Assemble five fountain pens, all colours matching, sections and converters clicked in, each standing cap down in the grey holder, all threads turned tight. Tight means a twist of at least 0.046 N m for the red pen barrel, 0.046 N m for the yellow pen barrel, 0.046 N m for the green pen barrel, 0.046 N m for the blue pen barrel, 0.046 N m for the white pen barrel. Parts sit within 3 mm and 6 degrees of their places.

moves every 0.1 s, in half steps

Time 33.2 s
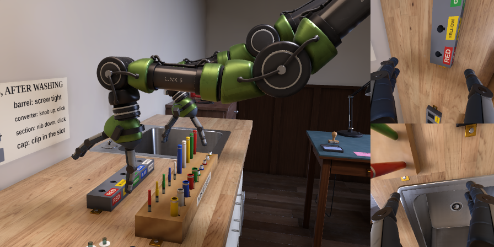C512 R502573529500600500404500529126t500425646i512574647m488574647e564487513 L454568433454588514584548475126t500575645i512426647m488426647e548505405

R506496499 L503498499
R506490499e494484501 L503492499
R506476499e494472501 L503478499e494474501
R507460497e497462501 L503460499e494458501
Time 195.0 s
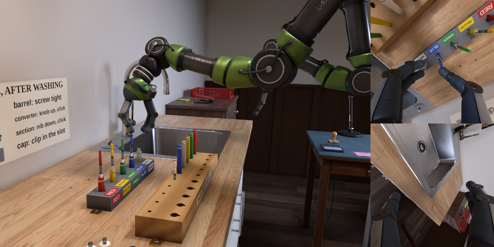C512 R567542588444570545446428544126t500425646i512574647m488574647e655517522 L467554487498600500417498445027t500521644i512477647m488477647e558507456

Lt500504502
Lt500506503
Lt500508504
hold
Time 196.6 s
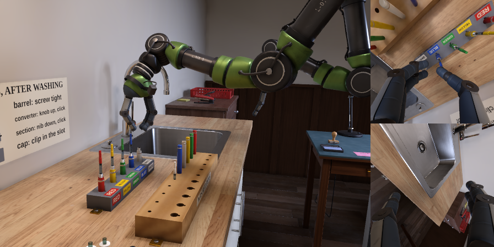C512 R566542588444570545446428544126t500425646i512574647m488574647e654517522 L468550485500600500416500446013t500516645i512485646m488485646e559508455

L551438445500512500500t500474486i500522490m500521490
L569440423500516500500t500502501i500499500m500499500
L581446407501520498500t500511506i500491504m500491504
L587460401501522498500
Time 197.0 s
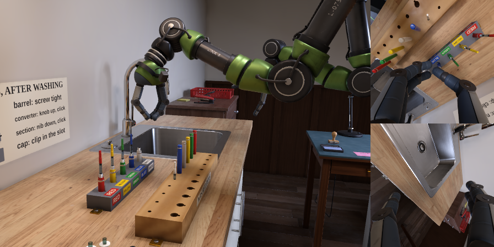C512 R567542588444570545446428544126t500425646i512574647m488574647e655517522 L479541473499600500411500454006t500512644i512489645m488489645e567513448

L583478404500522500500
L575500413498520499500
L564522427498518499500t500501500
L552546443498516499500
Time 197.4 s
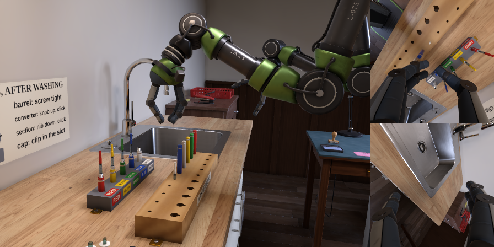C512 R567542588444570545446428544126t500425646i512574647m488574647e654517522 L491541460500600500407500464013t500515646i512486647m488486647e581518440

L538574458500516500500
L527598472500518500500
L516612482500516500500
L509612489500514500500
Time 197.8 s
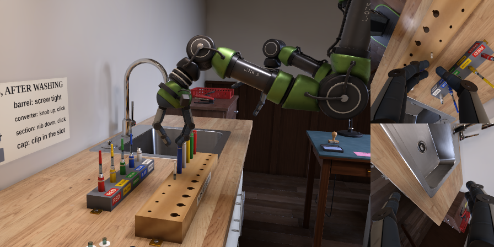C512 R567542588444570545446428544126t500425646i512574647m488574647e654517522 L495556455500600500404500473013t500516646i512486647m488486647e591520435

L505596496
L504574498
L503548499
L503528499
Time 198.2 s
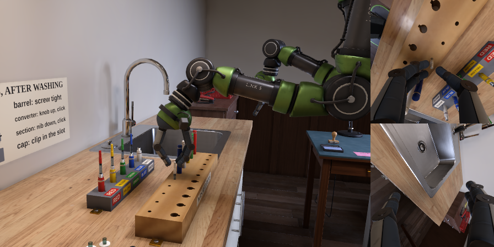C512 R567542588444570545446428544126t500425646i512574647m488574647e654517522 L495568455500600500403500476013t500516646i512486647m488486647e595521434

L503514499
hold
L503502499500502500500
hold
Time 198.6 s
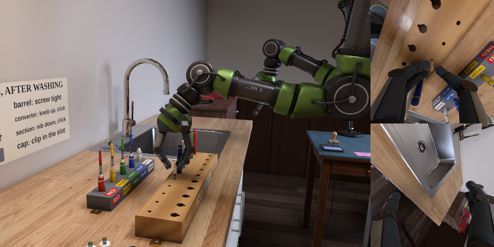C512 R567542588444570545446428544126t500425646i512574647m488574647e654517522 L495570455500600500403500476013t500516646i512486647m488486647e595521434

hold
hold
Lt500495500i500506500m500505500
L501500498
Lt500495500m500506500
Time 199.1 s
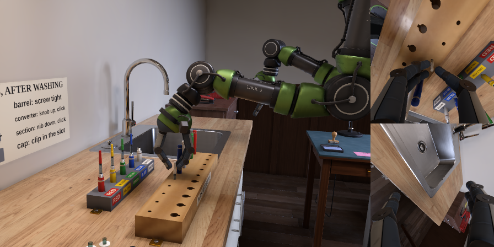C512 R567542588444570545446428544126t500425646i512574647m488574647e654517522 L496570455500600500403500477007t500513646i512489647m488488647e595521434

L501498498t500495500i500506500m500506500
Lt500495500i500505500m500506500
Lt500497500i500502500m500502500
L502490501t500497498i500503498m500502498
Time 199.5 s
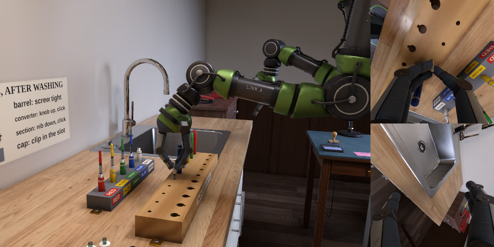C512 R567542588444570545446428544126t500425646i512574647m488574647e654517522 L495570454500600500403500477000t500509646i512492648m488494647e595521434

L502480501t500495497i500506497m500503498
L502462501t500493496i500508496m500505497
L503444499502498501500i500507497
L499420502503494499500t500493497i500508496
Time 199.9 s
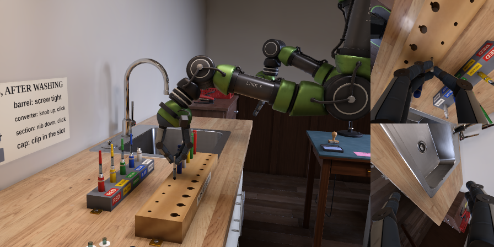C512 R567542588444570545446428544126t500425646i512574647m488574647e654517522 L495565455500600500403500477000t500507644i512493647m488497645e595521434

L496404507504490500500i500508497m500503499
L488404516506490499500t500494498
L479416530507488500500t500496498i500507497m500502499
L466436547507486500500t500499500i500505498m500500501
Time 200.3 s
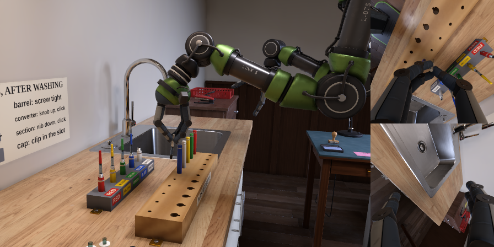C512 R567542588444570545446428544126t500425646i512574647m488574647e654517522 L494550457500600503404501471000t500506644i512493647m488497645e589520436

L451454564508484498500m500499501
L437474583510482499500t500499500
L425490597511480497500
L419506608513478498500
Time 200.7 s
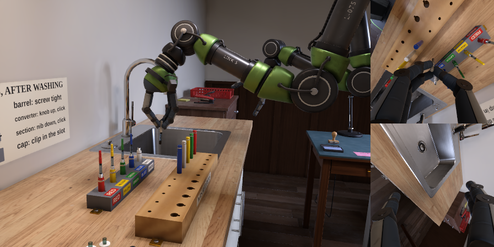C512 R567542588444570545446428544126t500425646i512574647m488574647e654517522 L484545469500600508408503462000t500508645i512493647m488496646e576517442

L418516609512478500500
L419524608512478500500t500497499
L426526600511480502500t500496498i500506497m500501499
L436526585509484501500t500495498m500502499
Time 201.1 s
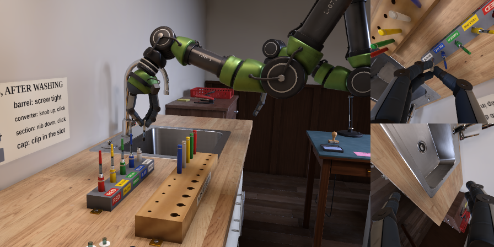C512 R567542588444570545446428544126t500425646i512574647m488574647e655517522 L470548487500599514413507451000t500508645i512493647m488496646e562510451

L451524568506490501500t500495498i500507497
L465520544504494500500t500494498i500508497m500503499
L480516528t500494497
L493510512t500497499i500506498m500501500
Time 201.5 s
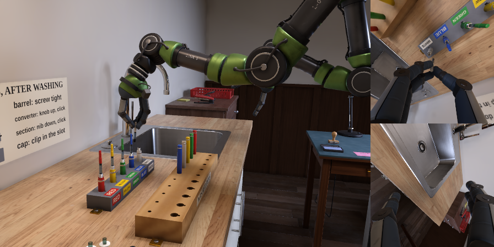C512 R567542588444570545446428544126t500425646i512574647m488574647e655517522 L463552496499599517415508447000t500507645i512493647m488497645e555505456

L498504503t500499500i500505498m500499500
hold
L501500498
Lt500498499
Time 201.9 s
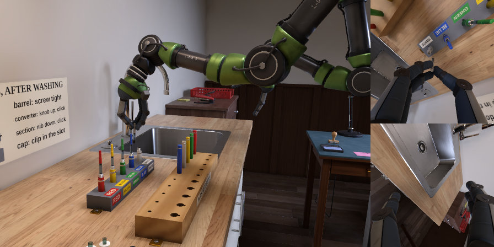C512 R567542588444570545446428544126t500425646i512574647m488574647e655517522 L462553497499598517415508447000t500508645i512493647m488496645e554505457

hold
hold
L510498499501498503500
L517500499502498504500
